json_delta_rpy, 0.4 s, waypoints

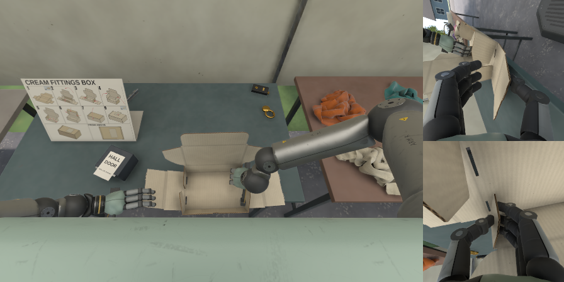R 381 -119 849, 36 5 -93, 8 99 8, 0, tips 0 -6 141, 23 12 148, 0 9 146, -23 6 144. L 275 238 885, 18 -85 -49, -9 48 -87, 45, tips 0 33 145, 23 -30 147, 0 -30 147, -23 -30 147. Base. Head 0 60. Camera 117 2 1612, 50 0 -87, 0 -100 0

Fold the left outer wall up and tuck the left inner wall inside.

{"right": {"position": {"x": 1.8, "y": -1.2, "z": -6.0}, "rotation": {"roll": -0.2, "pitch": 0.8, "yaw": 0.1}, "thumb": {"thumb_x": 0.0, "thumb_y": 13.1, "thumb_z": -6.3}, "index": {"index_x": 0.0, "index_y": -14.8, "index_z": -6.8}, "middle": {"middle_x": 0.0, "middle_y": -11.6, "middle_z": -4.9}, "ring": {"ring_x": 0.0, "ring_y": -7.3, "ring_z": -2.7}}, "left": {"position": {"x": 0.9, "y": -35.5, "z": 55.2}, "rotation": {"roll": -21.9, "pitch": -4.5, "yaw": 0.9}, "grip": 0.11, "thumb": {"thumb_x": 0.0, "thumb_y": -21.8, "thumb_z": -6.2}, "index": {"index_x": 0.0, "index_y": 10.4, "index_z": -2.9}, "middle": {"middle_x": 0.0, "middle_y": 11.4, "middle_z": -2.9}, "ring": {"ring_x": 0.0, "ring_y": 11.4, "ring_z": -2.9}}, "base": {"forward": 0.1, "left": 0.0, "turn_left": 0.0}}
